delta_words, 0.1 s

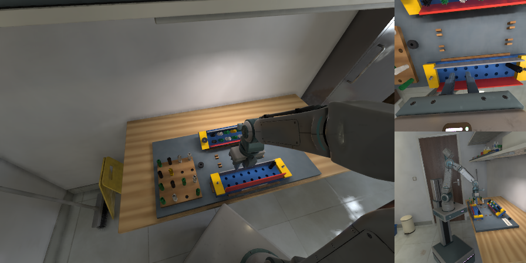R 176 549 277, 1 100 0, 97 -1 23, 25. Base. Head 40 50. Camera 671, 0 77 64, 100 0 0

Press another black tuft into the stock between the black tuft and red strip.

R left 60 down 2 near 12 tipaway 0 B500500500
